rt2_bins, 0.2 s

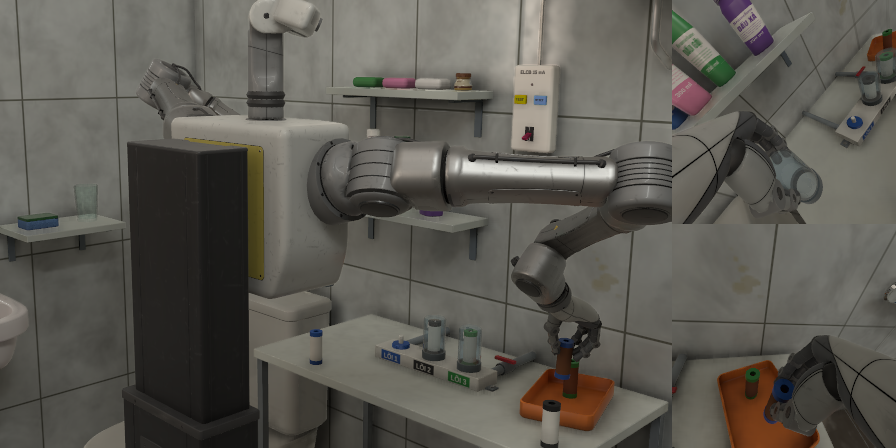R 552 -311 918, 23 31 -92, 84 -54 2, 20, tips 16 32 133, 26 68 135, 7 69 135, -11 64 132. L 499 321 1004, 0 0 -100, -94 34 0, 44, tips 14 -21 134, 25 -80 135, 6 -80 136, -11 -74 132. Base. Camera -858 -1099 1458, 69 70 -19, 71 -70 1

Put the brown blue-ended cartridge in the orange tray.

0 127 128 117 128 128 128 243 128 128 128 128 128 128 128 128 128 128 128 128 128 128 128 128 128 128 184 128 128 128 128 128 128 128 128 128 128 128 128 128 128 128
